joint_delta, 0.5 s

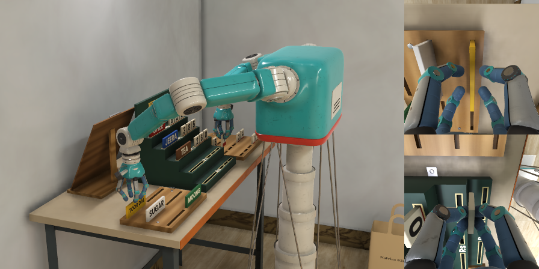R joints 68 43 -78 116 -106 83 131, 357 -132 908, -1 1 -100, -72 69 1, 8, tips 0 -11 122, 11 0 122, 0 10 122, -13 0 122. L joints 69 74 -100 83 -81 55 65, 454 484 858, -1 0 -100, 70 72 0, 34, tips 0 24 123, 23 0 123, 0 -24 123, -24 0 123. Torso joints 506. Base. Camera -454 2049 1618, 37 -88 -29, -92 -38 -1

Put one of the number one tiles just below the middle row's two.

R542317504334504518516492t500515491i480500486m500478485r521500486 L501500500501500500501499t500500500i500500500m500500499r499500500 B500500500
